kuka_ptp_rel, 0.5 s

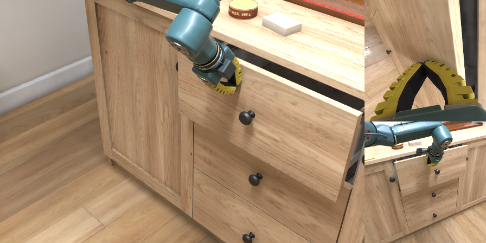R joints -2 -1 70 23 40 -90 3, 449 117 148, 0 64 -77, 0 77 64, 0. Torso joints 272. Camera 1040 -637 734, -57 57 -59, 71 71 0

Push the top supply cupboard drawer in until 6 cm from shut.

PTP_REL {A1 -0.10, A2 0.32, A3 -0.27, A4 -0.05, A5 -0.02, A6 0.08, A7 0.06}
